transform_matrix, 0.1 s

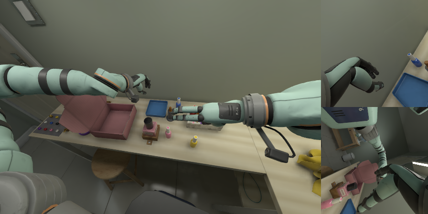R 373 24 226, 25 56 -79, -34 81 47, 81, tips 13 -10 103, 18 89 104, 3 90 105. L 531 240 161, 34 -6 -94, -93 14 -34, 20, tips 13 -23 105, 18 -56 106, 3 -55 105. Base. Head 19 36. Camera 197 30 472, 60 27 -75, 32 -94 -8
right matrix: -0.904 -0.343 0.253 0.373 -0.150 0.812 0.564 0.024 -0.399 0.472 -0.786 0.226; gripper: 0.081; thumb: 0.013 -0.010 0.103; index: 0.018 0.089 0.104; middle: 0.003 0.090 0.105
left matrix: -0.150 -0.929 0.339 0.531 -0.989 0.139 -0.056 0.240 0.005 -0.343 -0.939 0.161; gripper: 0.020; thumb: 0.013 -0.023 0.105; index: 0.018 -0.056 0.106; middle: 0.003 -0.055 0.105
base: 0.000 0.000 0.000
head: 0.340 0.630

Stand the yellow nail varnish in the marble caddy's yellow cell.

right matrix: -0.985 -0.023 0.173 0.388 0.052 0.907 0.419 0.010 -0.166 0.421 -0.891 0.192
left matrix: -0.150 -0.929 0.339 0.531 -0.989 0.140 -0.056 0.240 0.004 -0.343 -0.939 0.160; thumb: 0.013 -0.022 0.104; middle: 0.003 -0.056 0.105
head: 0.338 0.628
